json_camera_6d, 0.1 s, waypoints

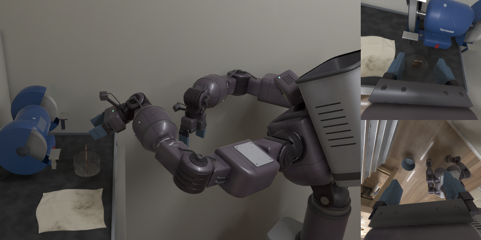R 46 72 1789, -5 88 47, 62 -34 71, 94. L -290 28 1574, -89 44 14, -10 -48 87, 68. Camera 947, 5 -88 -47
{"right": {"position": [0.046, 0.072, 1.789], "rotation": [-0.780, -0.328, 0.534, 0.624, -0.336, 0.706], "gripper": 0.094}, "left": {"position": [-0.290, 0.028, 1.574], "rotation": [-0.453, -0.761, -0.465, -0.099, -0.476, 0.874], "gripper": 0.068}}

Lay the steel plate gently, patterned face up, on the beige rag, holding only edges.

{"right": {"position": [0.043, 0.076, 1.792], "rotation": [-0.779, -0.324, 0.536, 0.625, -0.338, 0.704], "gripper": 0.094}, "left": {"position": [-0.293, 0.033, 1.577], "rotation": [-0.459, -0.756, -0.467, -0.112, -0.472, 0.874], "gripper": 0.068}}
